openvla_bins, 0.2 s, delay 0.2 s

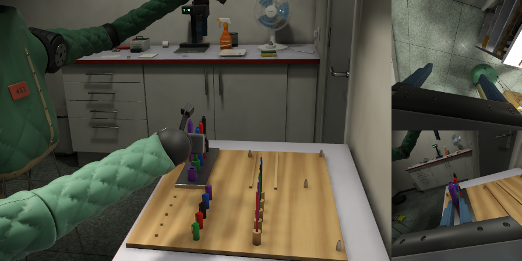R -16 23 1155, 18 -7 98, 98 5 -18, 13. L 27 -388 1785, 4 94 33, -18 34 -93, 110. Base. Camera 555, -4 -94 -34

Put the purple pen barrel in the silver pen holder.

128 131 129 128 128 127 0 128 128 128 128 128 128 255 128 128 128
